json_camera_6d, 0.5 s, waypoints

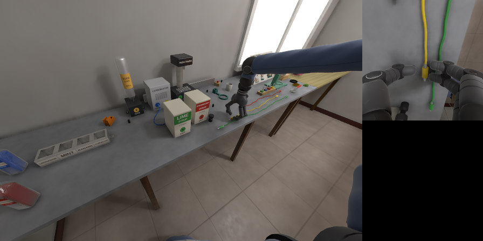R 378 -31 883, -6 78 62, 48 56 -67, 28, tips 0 -26 159, 15 24 160, -15 25 160. Base. Head -5 40. Camera 567, -1 -76 -65
{"arm": {"position": [0.378, -0.031, 0.883], "rotation": [0.874, -0.262, 0.410, 0.484, 0.562, -0.671], "gripper": 0.028, "thumb": [0.000, -0.026, 0.159], "index": [0.015, 0.024, 0.160], "middle": [-0.015, 0.025, 0.160]}, "base": [0.000, 0.000, 0.000], "head": [-0.079, 0.700]}

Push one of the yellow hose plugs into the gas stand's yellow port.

{"arm": {"position": [0.358, -0.050, 0.909], "rotation": [0.884, -0.248, 0.396, 0.464, 0.571, -0.677], "gripper": 0.028, "thumb": [0.000, -0.026, 0.159], "index": [0.015, 0.024, 0.160], "middle": [-0.015, 0.024, 0.160]}, "base": [0.000, 0.000, 0.000], "head": [-0.078, 0.700]}
